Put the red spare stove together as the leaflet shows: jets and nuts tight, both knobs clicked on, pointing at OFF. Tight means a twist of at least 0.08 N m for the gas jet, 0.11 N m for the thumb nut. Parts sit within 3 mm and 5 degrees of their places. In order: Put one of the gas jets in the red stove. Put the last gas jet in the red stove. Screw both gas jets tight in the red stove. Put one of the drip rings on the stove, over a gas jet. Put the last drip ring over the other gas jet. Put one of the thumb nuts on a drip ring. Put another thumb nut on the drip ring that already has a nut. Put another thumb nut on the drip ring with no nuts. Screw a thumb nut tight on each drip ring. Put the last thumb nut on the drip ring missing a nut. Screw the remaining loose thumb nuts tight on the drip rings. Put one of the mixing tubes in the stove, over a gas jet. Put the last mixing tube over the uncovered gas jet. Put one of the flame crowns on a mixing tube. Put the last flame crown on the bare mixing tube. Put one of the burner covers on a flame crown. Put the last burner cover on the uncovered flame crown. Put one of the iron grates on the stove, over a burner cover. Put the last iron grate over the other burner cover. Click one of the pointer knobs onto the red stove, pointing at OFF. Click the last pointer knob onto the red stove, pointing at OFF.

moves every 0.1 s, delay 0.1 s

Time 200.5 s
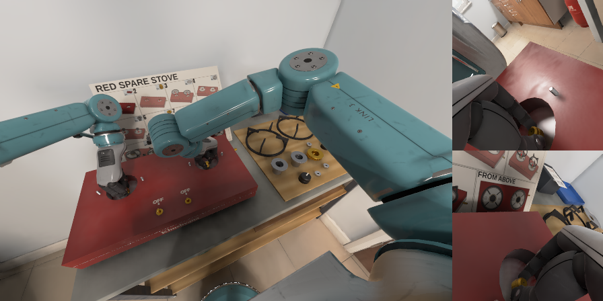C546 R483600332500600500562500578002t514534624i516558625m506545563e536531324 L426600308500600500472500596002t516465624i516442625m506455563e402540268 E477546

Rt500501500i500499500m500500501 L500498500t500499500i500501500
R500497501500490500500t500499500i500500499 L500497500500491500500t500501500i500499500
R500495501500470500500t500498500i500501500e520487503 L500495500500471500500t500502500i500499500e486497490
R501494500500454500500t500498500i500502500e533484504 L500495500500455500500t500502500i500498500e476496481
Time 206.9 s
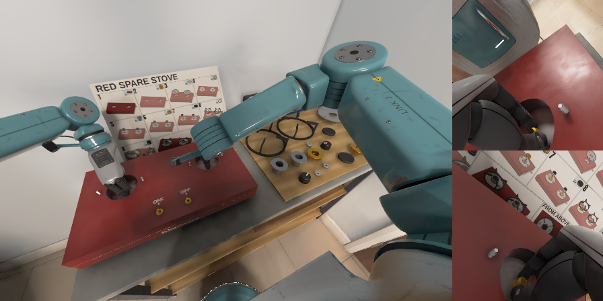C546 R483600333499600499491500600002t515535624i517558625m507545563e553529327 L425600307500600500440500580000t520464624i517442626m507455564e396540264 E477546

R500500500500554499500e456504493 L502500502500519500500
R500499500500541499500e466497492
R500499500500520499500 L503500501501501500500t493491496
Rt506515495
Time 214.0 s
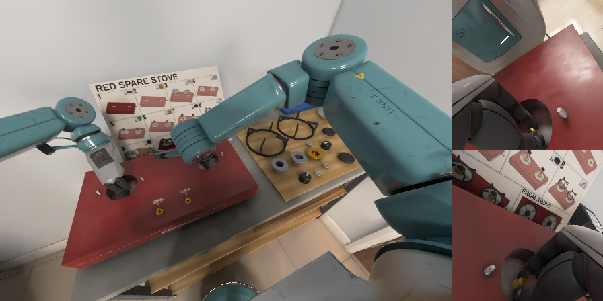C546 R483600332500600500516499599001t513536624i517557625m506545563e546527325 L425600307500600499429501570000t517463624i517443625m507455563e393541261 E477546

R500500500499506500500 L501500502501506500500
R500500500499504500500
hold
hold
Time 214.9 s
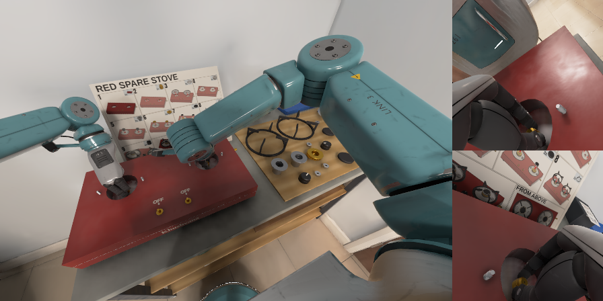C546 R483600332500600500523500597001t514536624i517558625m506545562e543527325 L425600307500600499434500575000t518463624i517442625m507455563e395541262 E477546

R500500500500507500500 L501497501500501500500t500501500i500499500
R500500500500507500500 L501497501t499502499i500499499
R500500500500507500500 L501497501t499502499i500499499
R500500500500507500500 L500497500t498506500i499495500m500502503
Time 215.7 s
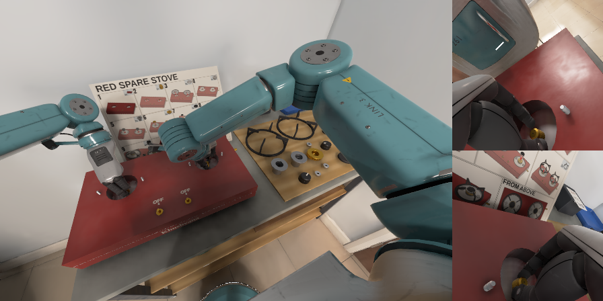C546 R483600332500600500539500592001t514536624i517558625m506545562e540529325 L425599308500600500434500575011t517471624i516435625m507456567e395540263 E477546

Lm499500502
Lm499500502
Lm500500502
Lm500500502
R499500500 Lm500500502
R499501500t514528487 Lm500500502
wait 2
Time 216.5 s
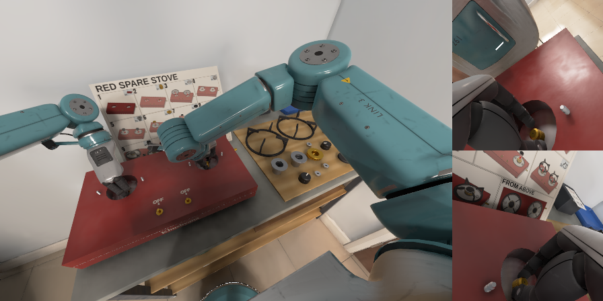C546 R483600332500600500540500592001t514536624i517558625m506545562e539529325 L425599308500600500434500575011t515471624i516435625m506457574e395540263 E477546

R499499500t508515495i501487495 L500494500
R499498500t499500500i500499500 L500487500500499500500
R500497500t500499500i500501500 L497478499500496500500
R500496500t501499500i500501500 L492473497500492500500
R500496500t501498500i500501500 L480473494500480500500e480485479
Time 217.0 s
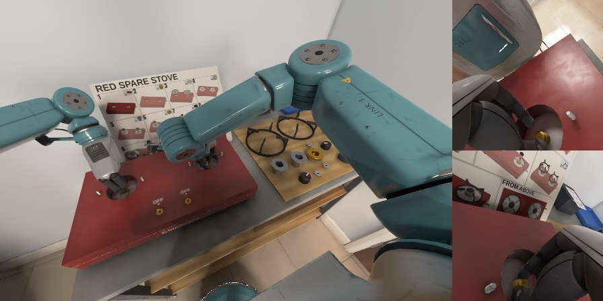C546 R483600332500600500540500592004t513534624i517560626m506545562e540528324 L425594307500600500433500574011t515471624i516435625m506457574e394538262 E477546

R500497500t501498500i500502500 L469478491500468500500e471485467
R500497500t501495500i499505500m500499504 L460482489500460500500
R500496500t501496500 L458483488500457500500
R500493500i499502500m500499508 L457484487500455500500
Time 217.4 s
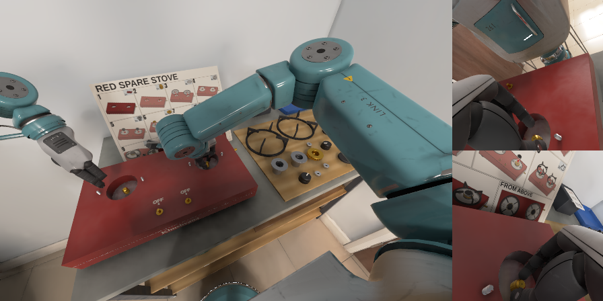C546 R483598332500600500540500592007t514531624i517562626m506545563e540528324 L413584304499600500409500541011t515471624i516435625m506457574e383532249 E477546

R501487500m500500505e501490498 L457486487500455500500e476494446
R503480500m500500503e503485497 L456487487500455500500
R507475501500501500500m500500502 L456488487500455500500
R520475505499503500500m500500502 L457489487500455500500
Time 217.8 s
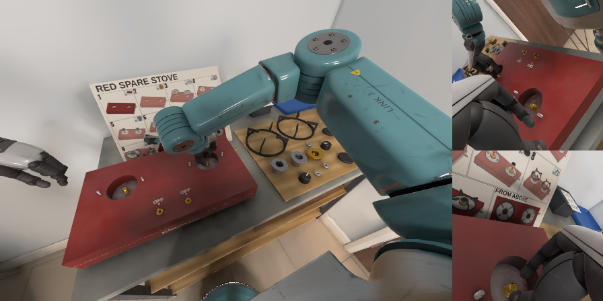C546 R483593332500600500540500591011t515529624i516565626m507544570e541524324 L395578299499600499403499477011t515471624i516435625m506457574e373530227 E477546

R534478510499505500500m500500502 L457489488500455500500
R546485512499506500500i499500500m500500502 L457490488500455500500
R552490513500507500500m500500502 L457490487501455500500
R554494514500507500500e551498496 L457491487500455500500
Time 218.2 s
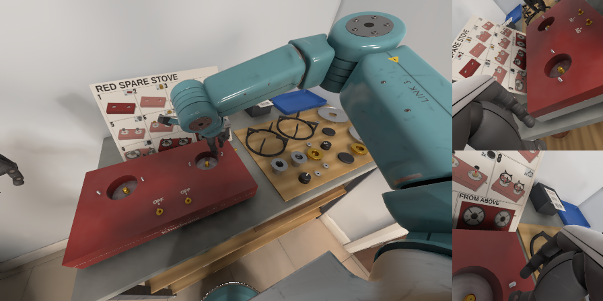C546 R496584336499600499546501589011t515528624i516565626m507543572e554520324 L377573294500600499437499422011t515471624i516435625m506457574e369532208 E477546

R554497514499507500500e551499492 L457492487500455500500e501502483
R554500515499507500500e551503488 L457493488500455500500e503503478
R554501515499507499500 L457494487500455500500e503503483
R554501514499507499500 L457495487500455501500e501502490
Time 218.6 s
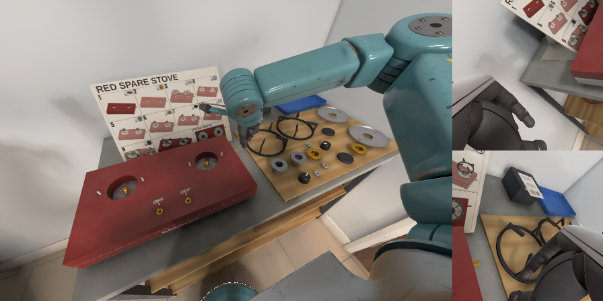C546 R518583342498600499555502584011t515528624i515565626m507543574e577520321 L358570289501600499498499400011t515471624i516435625m506457574e370534196 E477546

R555502514500508500500 L458496488500456501500e501500497
R555504514500508500500 L466499490500464501500e500498501
R554505514500507500500 L475500493500474501500
R553505514500507500500 L486501496499485500500
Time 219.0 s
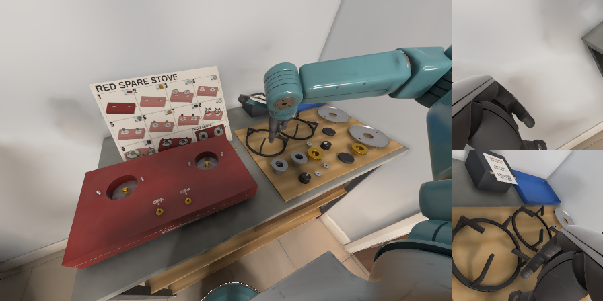C546 R542583347498600498564503577011t515528624i515565626m507543574e597525313 L342568283501600501555500416011t515471624i516435625m506457574e370534193 E477546

R554505514500507500500 L495501499
R554505514499507500500
R554506514500507500500
R554507515500507499500
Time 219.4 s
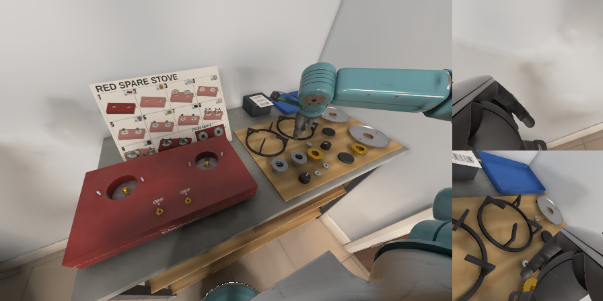C546 R564586353497600497571504570011t515528624i515565626m507543574e612533301 L338569283501600500565500424011t515471624i516435625m506457574e370533194 E477546

R554507514500508500500
R554507514500508500500
R554507514500507500500
R554508514500507500500
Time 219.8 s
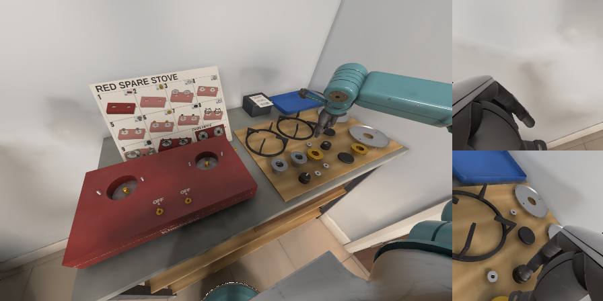C546 R587589359496600497578505562011t515528624i515565626m507543574e620539292 L338569283501600500565499424011t515471624i516435625m506457574e370533194 E477546

R554508514500507500500
R554509514500507500500
R553508514501507500500
R553509514501507500500
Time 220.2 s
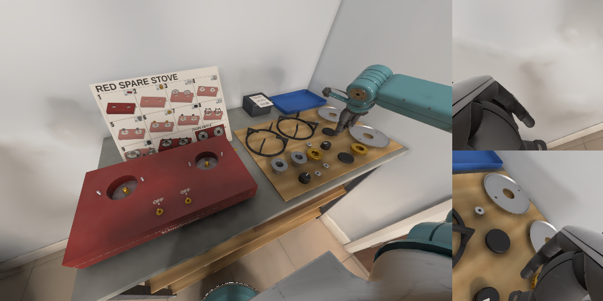C546 R610592365495600496584506554011t515528624i515565626m507543574e623542287 L338569283501600500565499424011t515471624i516435625m506457574e370533194 E477546

R553509514500507500500
R553510514500507500500
R551510514501507500500
R542508512501506499500
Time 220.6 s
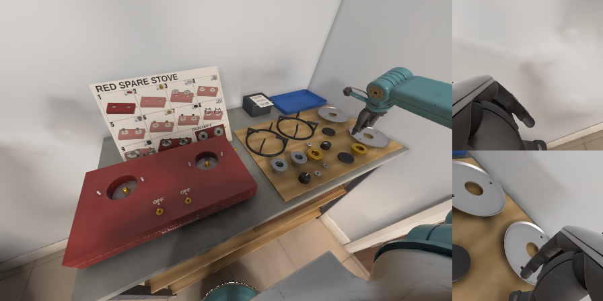C546 R632596371494600497589507545011t515528624i515565626m507543574e622542288 L338569283501600500565499424011t515471624i516435625m506457574e370533194 E477546

R530506509500504499500
R515504505
hold
R499500501501500500500
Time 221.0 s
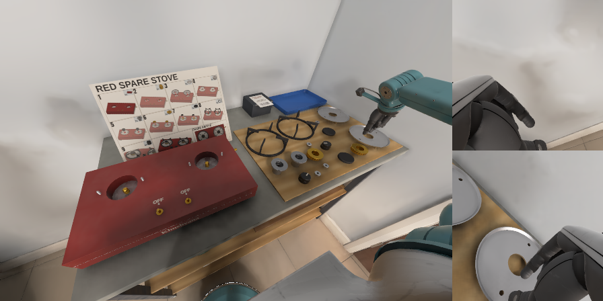C546 R646599374494600497592507539011t515528624i515565626m507543574e619541293 L338569283501600500565499424011t515471624i516435625m506457574e370533194 E477546

hold
hold
R500500500
Rt500498500i500502500
R500502500t500492500i500508500
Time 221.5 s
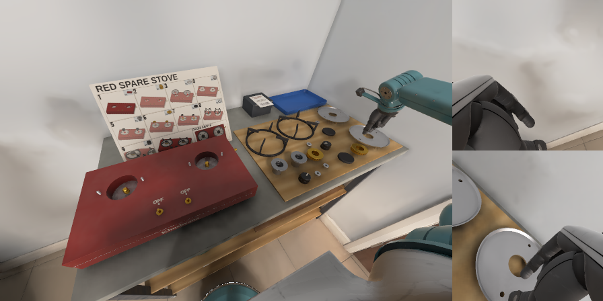C546 R646599375494600498592506540011t515528624i515565626m507543574e619541293 L338569283501600500565499424011t515471624i516435625m506457574e370533194 E477546

R500506500t500487500i500513500
R500512501t501484500i500517500
R499516501t501485500i500515500
R499518502
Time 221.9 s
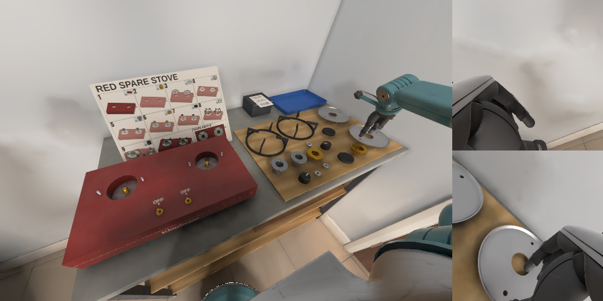C546 R646602375494600497592506540033t515514625i515580626m507544574e619541293 L338569283501600500565499424011t515471624i516435625m506457574e370533194 E477546

R499518501
R500514500
R500508500
R500503500
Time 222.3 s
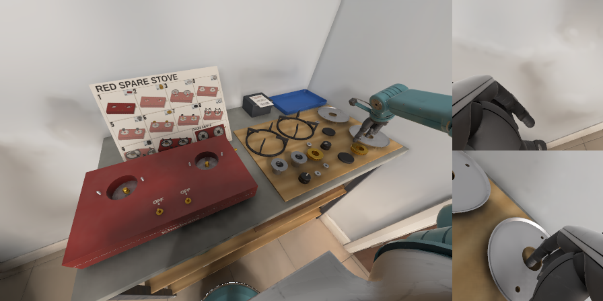C546 R646609375494600497592506539044t515507624i515587626m507544574e618542295 L338569283501600500565499424011t515471624i516435625m506457574e370533194 E477546

R500501500
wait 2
Rt500505500i501497500
hold
Rt500505500i500496500
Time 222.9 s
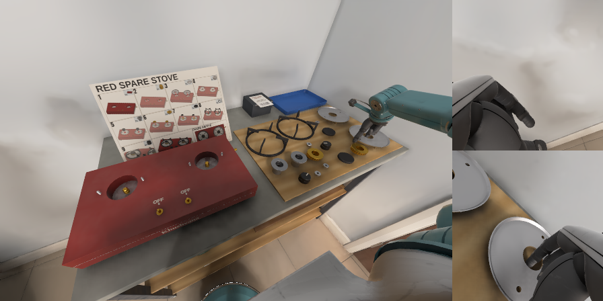C546 R646609375494600498592506539041t515509624i515587626m507544574e618543295 L338569283501600500565499424011t515471624i516435625m506457574e370533194 E477546

Rt500504500i500496500
Ri500496500
Rt500503500i500496500
Rt500503500i500495500
Rt500498500
hold
Ri501495500
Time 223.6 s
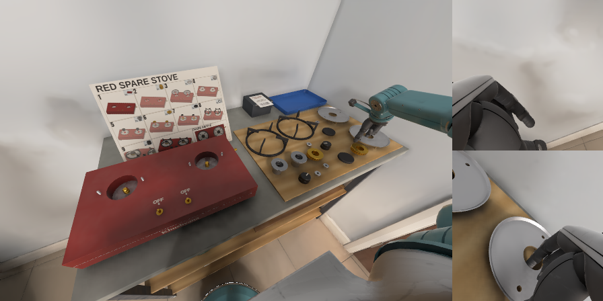C546 R646609375494600498592506540035t515513624i515583625m507544574e618543295 L338569283501600500565499424011t515471624i516435625m506457574e370533194 E477546

hold
Ri500495500
Rt500508499i500493499
Rt501517498i502484498m500500497
Rt501524496i502478496
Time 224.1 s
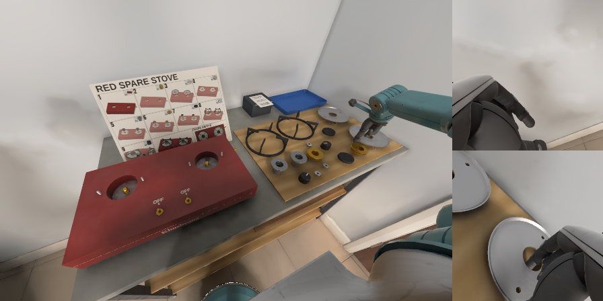C546 R646609375494600498592506540033t515513624i515580625m507544574e618543295 L338569283501600500565499424011t515471624i516435625m506457574e370533194 E477546

Rm500500497
R499497500t501524495i502475495m500500497
R498491500500499500500i503475495m500500497
R493484498500497500500m500500497
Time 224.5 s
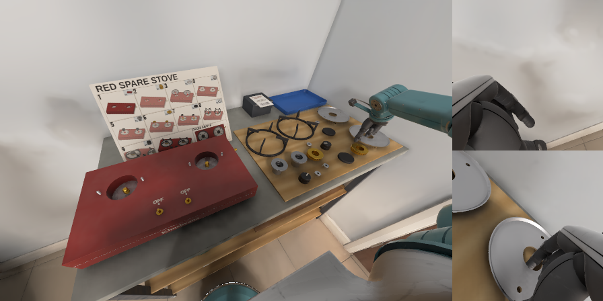C546 R645608375494600497592506540031t515516624i514579625m507544569e618542295 L338569283501600500565499424011t515471624i516435625m506457574e370533194 E477546

R485479495500493500500m500500497
R473476492500489500500
R462476489500484500500m500500497
R453478486500480500500
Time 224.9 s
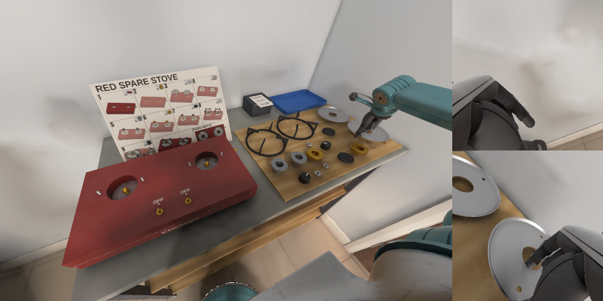C546 R637600372495600497586506551031t515516624i515579625m507544566e621542289 L338569283501600500565499424011t515471624i516435625m506457574e370533194 E477546

R446481484500476500500
R442483483499475500500m500501498
R440486482499474501500
R439488482499474501500e502504492
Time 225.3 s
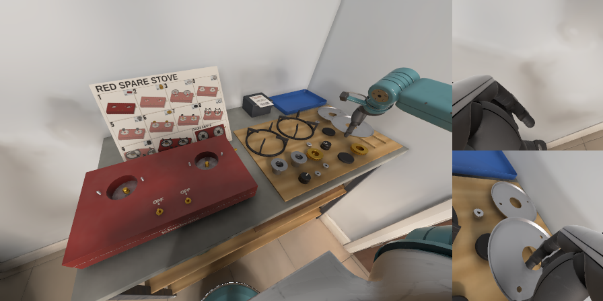C546 R615592366497600496564505576031t515516624i515579625m507544563e626543280 L338569283501600500565499424011t515471624i516435625m506457574e370533194 E477546

R439489482499474501500e500503496
R439491482500474501500e499501501
R439491482500474501500e498499504
R439493481499473501500
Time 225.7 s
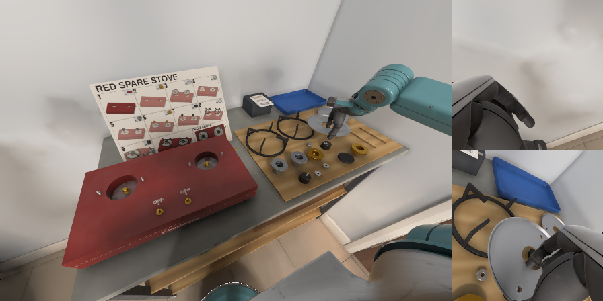C546 R590587358498600495532505595031t515516624i515579625m507545563e626544278 L338568283501600500565499424011t515471624i516435625m506457574e370533194 E477546

R438493482499473500500
R438494482499473500500
R438495482500473501500
R438495482500474501500
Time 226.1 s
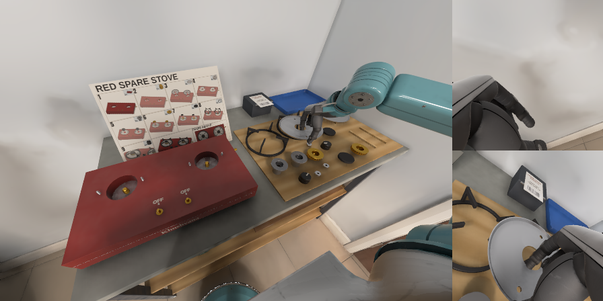C546 R564584351501600494494506600031t515516624i515579625m507545563e624542284 L338568282501600500565499424011t515471624i516435625m506457574e370533194 E477546

R438495482499474501500
R438495481499474501500t503523495e481486531
R439496481500474501500e477485531
R439496482500473501500e473484532
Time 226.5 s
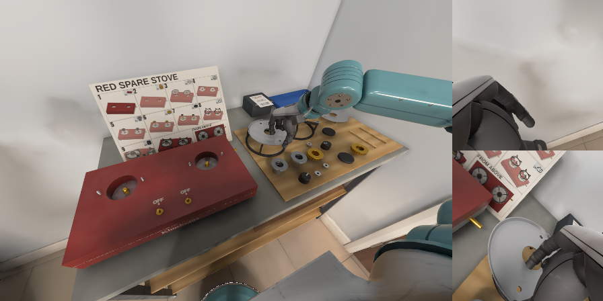C546 R538583343503600494458506590031t515516624i515579625m507545563e617538295 L338569283501600500565499424011t515471624i516435625m506457574e370533194 E477546

R439497482500473501500e467485533
R439497482500474501500e464486532
R439497481500474501500e459487531
R439496482500474501500
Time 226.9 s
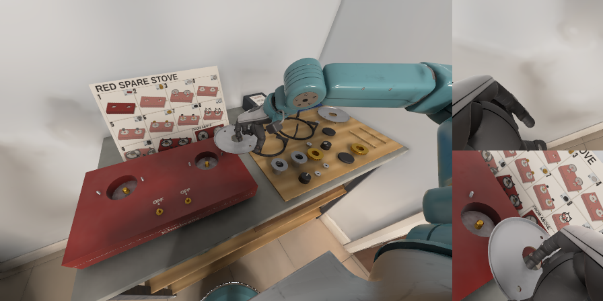C546 R513581335505600496427506568031t516516624i515579625m507545563e604531309 L338569283501600500565499424011t515471624i516435625m506457574e370533194 E477546

R439497482500474500500
R439498482500474501500
R439498482500474501500e446497520
R440498482500474501500e444496515
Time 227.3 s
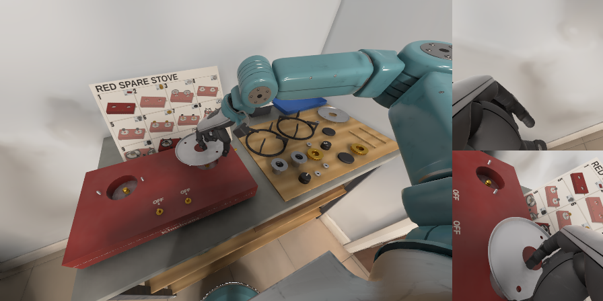C546 R487580327507600498407507535031t516516624i515579625m507545563e583527321 L338569283501600500565499424011t515471624i516435625m506457574e370533194 E477546

R440498482500474501500
R439498482500474501500
R439499482500474501500
R443499483500476501500
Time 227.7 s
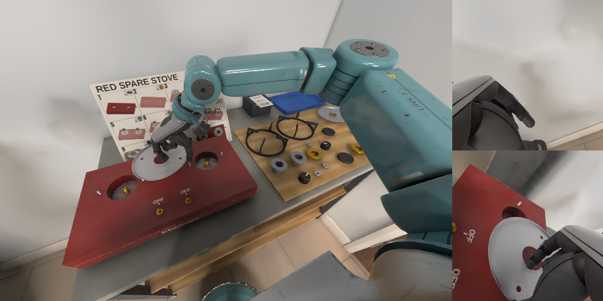C546 R462580320507600500400507498031t516516624i515579625m507545563e558528326 L338569283501600500565499424011t515471624i516435625m506457574e370533194 E477546

R451499485500479501500e446508493
R461499488500483501500
R469500490500486501500
R478500493500490501500
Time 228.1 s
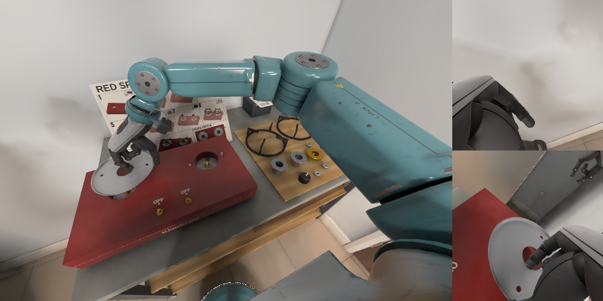C546 R443580314507600501405507469031t516516624i515579625m507545563e535532324 L338569283501600500565499424011t515471624i516435625m506457574e370533194 E477546

R485500496500494501500
R492499498501497501500
R496499499
hold
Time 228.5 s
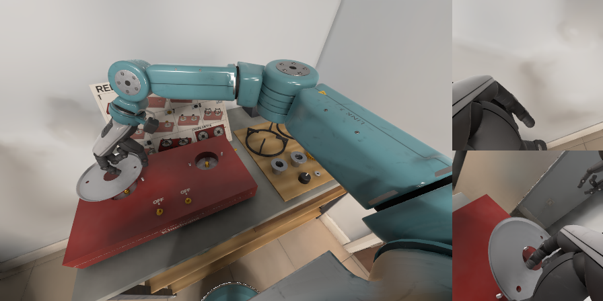C546 R437580312506600502408506461031t516516624i515579625m507545563e526534321 L338569283501600500565499424011t515471624i516435625m506457574e370533194 E477546

hold
hold
R500507500499500501500
R500515500499500502500
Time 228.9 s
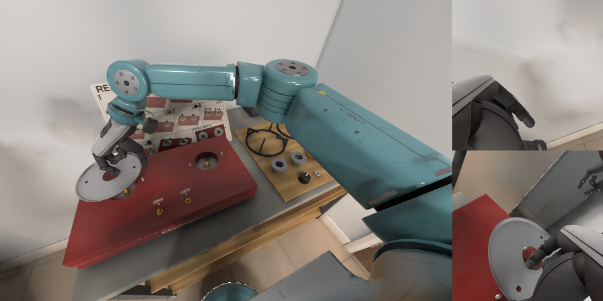C546 R437580312506600503408506461031t516516624i515579625m507545563e526534321 L338569283501600500565499424011t515471624i516435625m506457574e370533194 E477546

R500519500499500502500
R500518500
R500515500500500501500
R500514500e501505501
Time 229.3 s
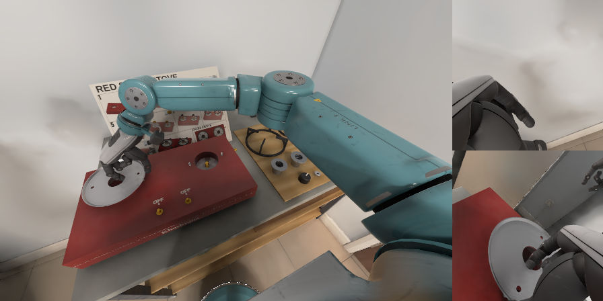C546 R436588312504600501408504461031t516516624i515579625m507545563e527539322 L338569283501600500565499424011t515471624i516435625m506457574e370533194 E477546

R500511500e501502501
R500508500
R500504501
R501503500t500523495
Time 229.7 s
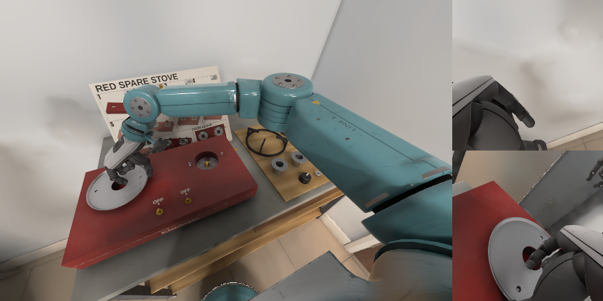C546 R436591312503600502408504461031t516516624i515579625m507545563e527540322 L338568282501600500565499424011t515471624i516435625m506457574e370533194 E477546

hold
R500500500
hold
hold
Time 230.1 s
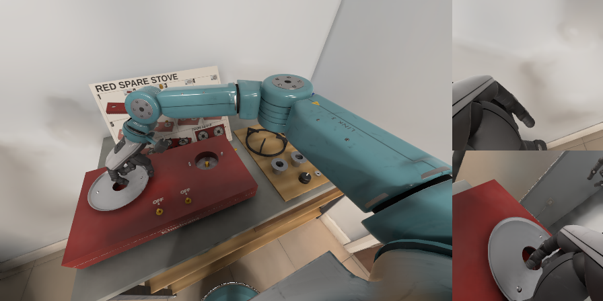C546 R437592312503600502408504461031t515516624i515579625m507545563e527540322 L338568282501600500565499424011t515471624i516435625m506457574e370533194 E477546

hold
R500501500
R500502500
R500503500t502523496
R500503500
hold
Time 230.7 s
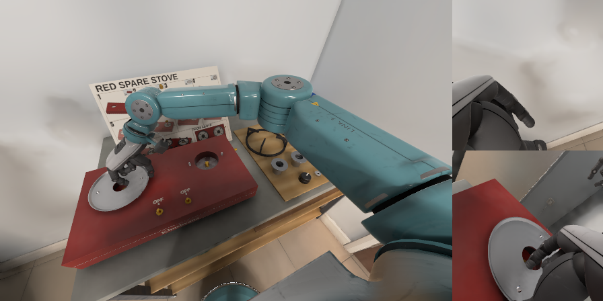C546 R436593312503600502408504461031t515516624i515579625m507545563e527541322 L338568282501600500565499424011t515471624i516435625m506457574e370533194 E477546

hold
R500501500t501512498i501488498
R500502500t500501500i500501500
Rt500499500
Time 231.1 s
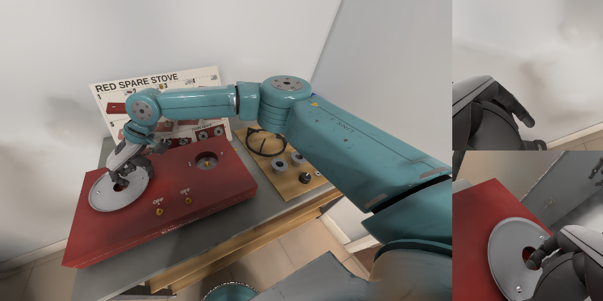C546 R436593312504600502408504461032t515515624i515579625m507545563e527541322 L338568282501600500565499424011t515471624i516435625m506457574e370533194 E477546

Rt500498500i500501500
Rt500497500i500501500
R501501501t500497500i500502500
R501495500t500490500i500507500m500499504
